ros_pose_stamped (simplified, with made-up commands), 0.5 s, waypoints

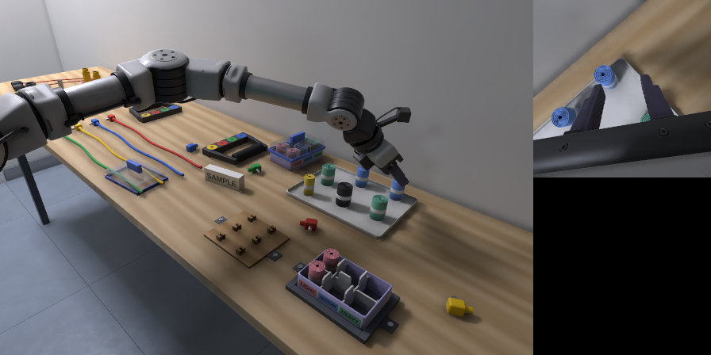R 823 -523 92, 48 -45 -75, -68 -74 1, 47. Base. Camera 66 -637 499, 74 44 -51, 52 -85 1
pose: {position: {x: 0.8227, y: -0.5226, z: 0.0925}, orientation: {x: 0.872, y: -0.338, z: 0.328, w: 0.131}}
gripper: {position: 0.0466}
base: {forward: 0.0000, left: 0.0000, turn_left: 0.000}

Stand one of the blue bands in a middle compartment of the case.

pose: {position: {x: 0.8700, y: -0.5277, z: 0.0896}, orientation: {x: 0.885, y: -0.302, z: 0.334, w: 0.117}}
base: {forward: -0.0002, left: 0.0000, turn_left: 0.000}
